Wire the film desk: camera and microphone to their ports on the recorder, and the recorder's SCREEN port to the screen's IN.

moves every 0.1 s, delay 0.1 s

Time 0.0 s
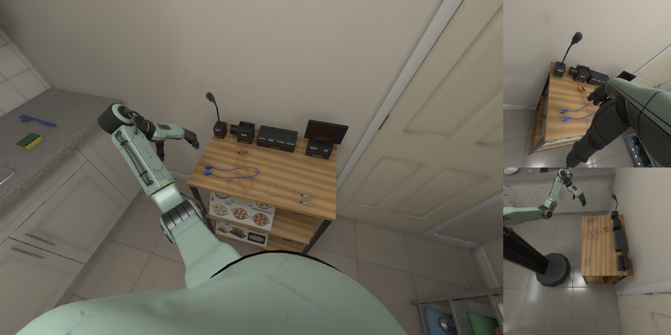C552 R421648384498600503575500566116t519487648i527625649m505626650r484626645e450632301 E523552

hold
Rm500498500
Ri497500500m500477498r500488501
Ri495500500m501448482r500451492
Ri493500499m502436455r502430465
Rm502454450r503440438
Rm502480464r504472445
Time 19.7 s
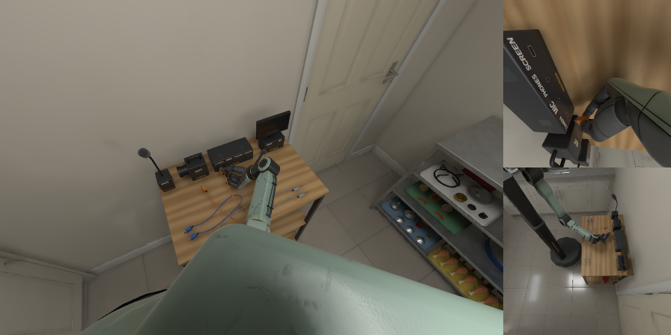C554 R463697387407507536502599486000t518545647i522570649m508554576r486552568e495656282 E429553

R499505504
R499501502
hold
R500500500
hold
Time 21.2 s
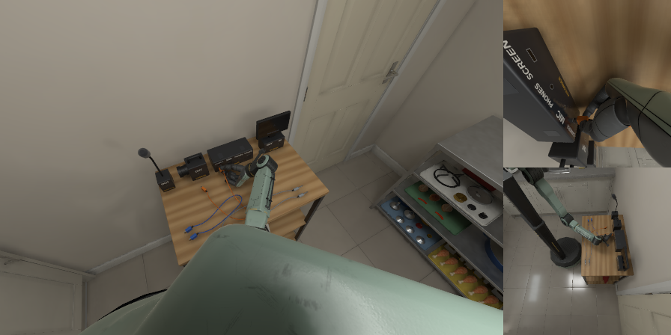C554 R461700392407508537501598481000t519545647i522569649m508554576r486552568e495652289 E429553

R498500504497501501500
R497499505495501502500
R496499506494501502500
R495499507494501502500
R494498509495500502500
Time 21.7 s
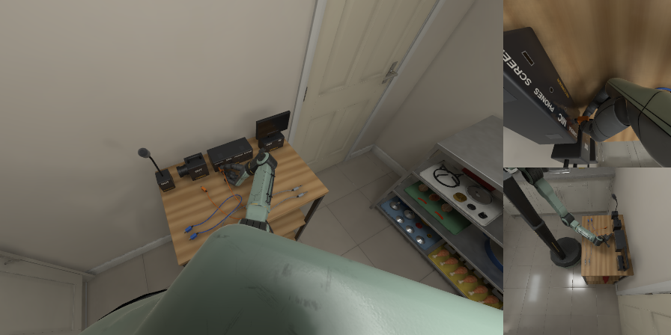C554 R460700393408508537498596473000t517546647i522570649m508554576r486552568e496649293 E429553

R493498510496500502500t505525490
R492498511498501501500
R492499512499501501500
R491499512
R491498511
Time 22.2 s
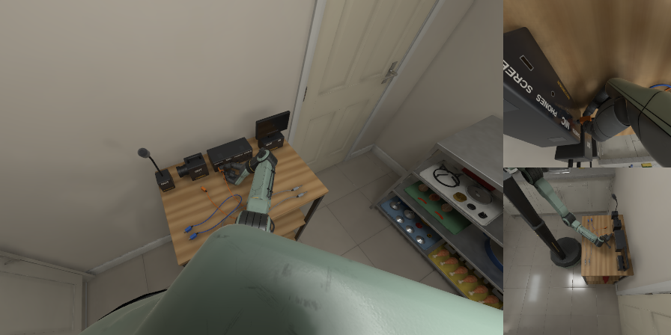C554 R460700395408508537495594467000t512548646i521570649m508554576r486552568e496645298 E429553

R494499506500500500500
R496498502501500500500
R500499497507500497500
R503499493512499495500
R503499493509499497500
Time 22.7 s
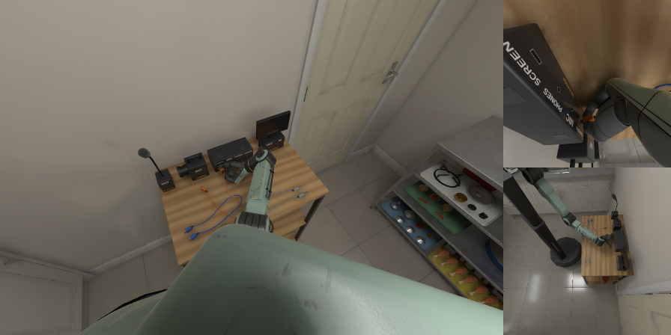C554 R459700395408508537498596473000t511547646i522569649m508554576r486552568e496646297 E429553

hold
R501500500
hold
hold
hold
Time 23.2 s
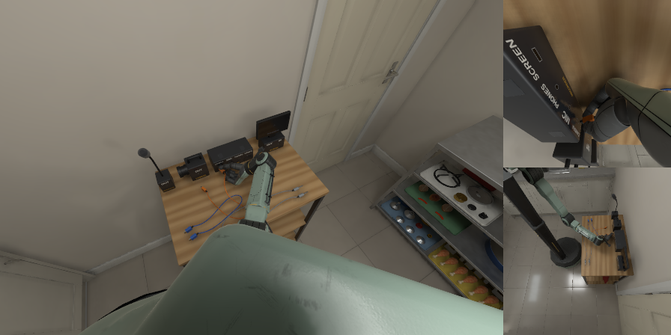C554 R460700394407508537500598479000t511547646i522569649m508554576r486552568e495650292 E429553

hold
hold
hold
hold
hold
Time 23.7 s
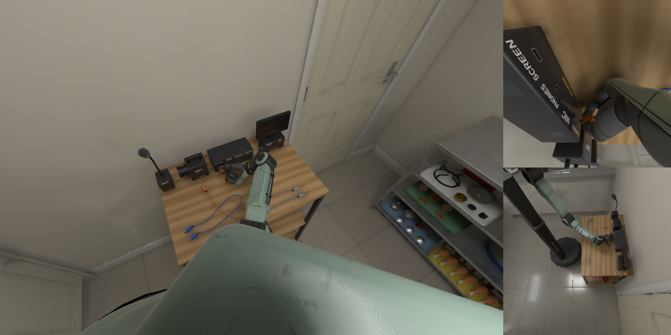C554 R460700394408508537500598479000t511547646i522569649m508554576r486552568e495650292 E429553

hold
R499500499
hold
hold
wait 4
R502498496
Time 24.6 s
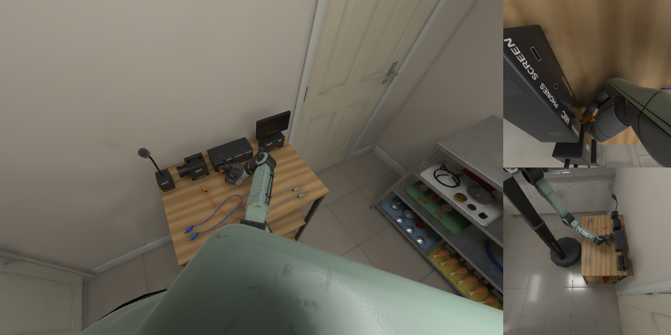C554 R460700394407508537500598479000t511547646i522569649m508554576r486552568e495650292 E429553

R505495493501500499500
R507494489504500493500
R508492487507500487500
R508493486510499482500
R507493487512499478500
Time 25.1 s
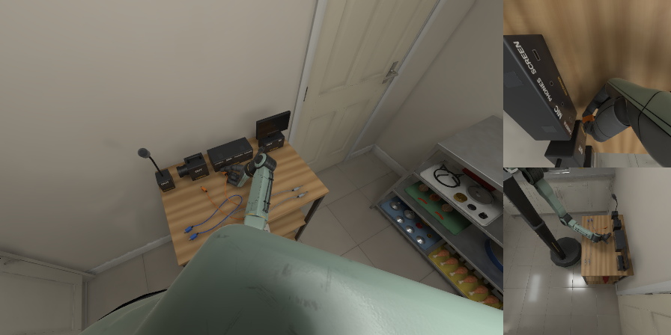C554 R464698389409518538514598486000t511547646i522569649m508554576r486552568e494655284 E429553

R507494487513499476500
R507495487514499474500
R506496487514499473500
R506497487514499473500
R506499488515499473500
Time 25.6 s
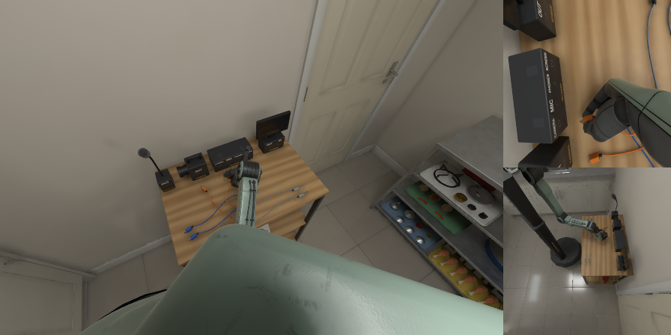C554 R469696382426549545559580510000t511547646i522569649m508554576r486552568e487663267 E429553

R505500489515499472500
R505502489514499472500
R505504489515499472500
R504506490515499473500
R503508491514499475500
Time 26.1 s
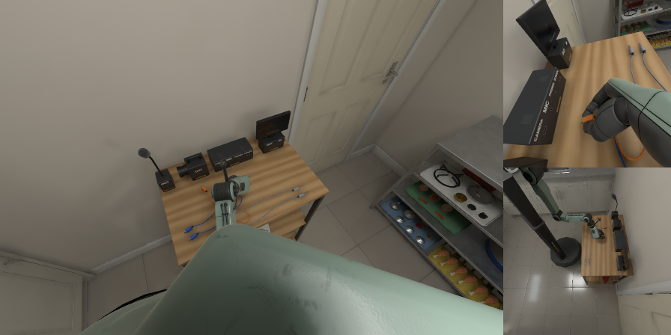C554 R474698376456567560590534528000t511547646i522569649m508554576r486552568e482668248 E429553

R502512492511499480500
R501515494507499488500
R500515497504500494500
R500513499
R500510500
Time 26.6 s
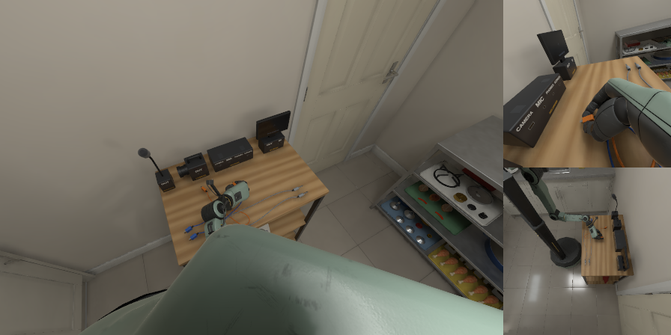C554 R475705373473567569595505532000t511547646i522569649m508554576r486552568e483669238 E429553

R500507500
R500504500t506514496i502485495
R500504500t500501500i500498500
R501504500t499499500i500500499
R500504500i500500499
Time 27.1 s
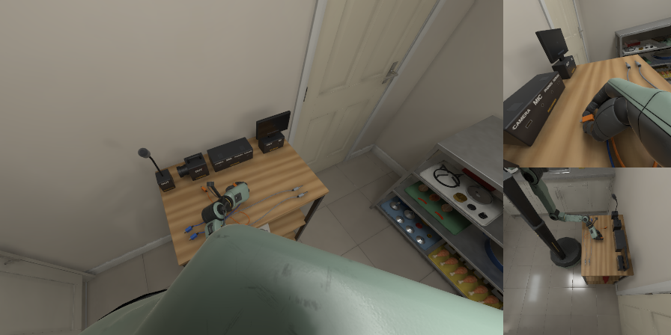C554 R475706374473567569595505532000t512547646i522571650m508554576r486552568e483669238 E429553

Rt499499499
Rt499499500i500499500
R500502499t499496500i500501500
R501499497t501489502i499505500m500499505r500498504
R503493493t505487502i499507500r501497508
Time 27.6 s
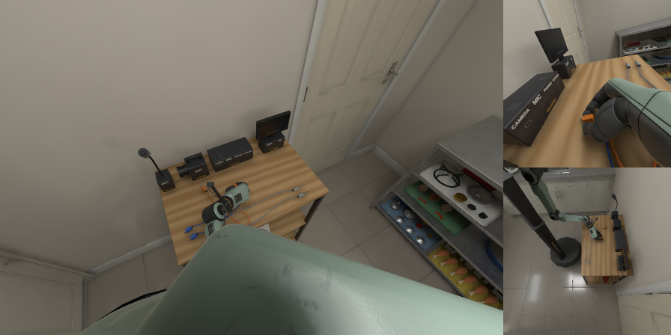C554 R476707373473567569595505532000t513544646i522573650m508554576r486552568e483669238 E429553

R506486489t507488502m500499509r501497508
R506484488t505496501i499502500m500500505r500499506
R504488492t502501500i500498500m500501505r500500504
R502494496m500500503r500500503
R501498498m500500503
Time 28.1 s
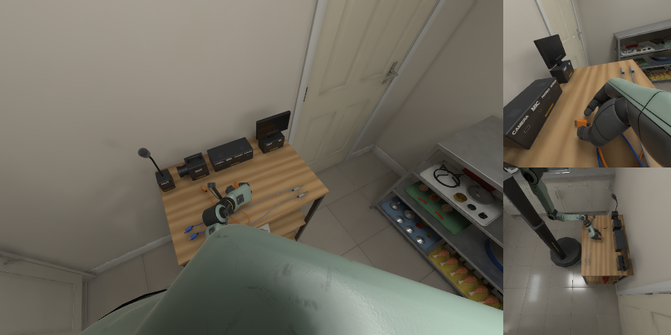C554 R478700368473567569595505531014t519534648i521579650m508553586r486549578e484670233 E429553

Rm500500502
R500499500m500500502r500500501
hold
hold
hold
R499496500498499499500
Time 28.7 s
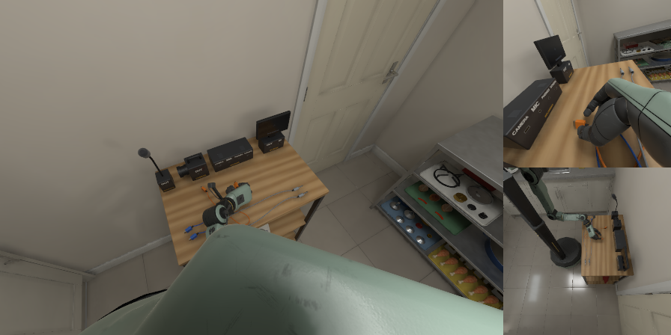C554 R478700368473567569595505531012t519534648i521577650m508553589r487549580e484670232 E429553

R497492500494497499500
R493490498489492500500
R487490495485486500500
R479493492483480500500
R473498488482474501500
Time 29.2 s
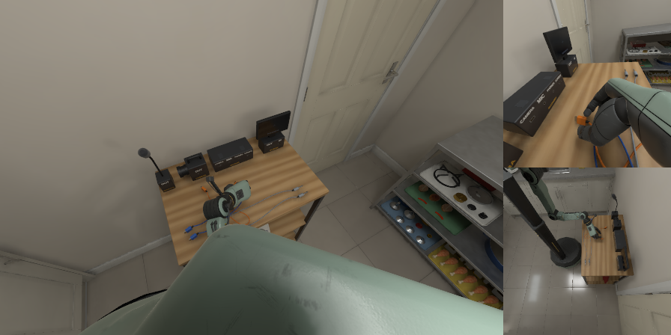C554 R475696366466577555590510542012t519534648i521577650m508553589r487549580e483669236 E429553

R470499485484471502500
R470499483487469503500
R471499482490468504500
R473499481492467505500
R476498480495467505500
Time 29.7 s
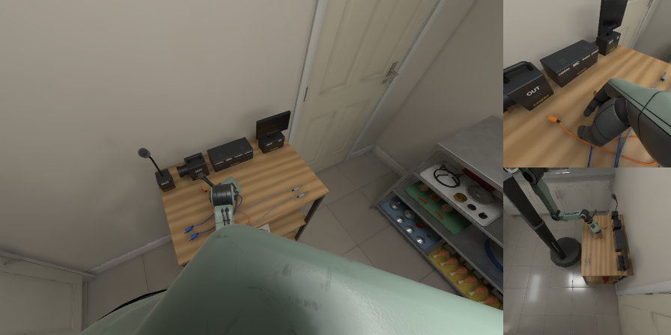C554 R458696356447584508556528578012t519534648i521577650m508553589r487549580e483669244 E429553

R478497479498467506500
R479497479500467507500
R482497479502468508500
R485498479505469509500
R486499479507469510500
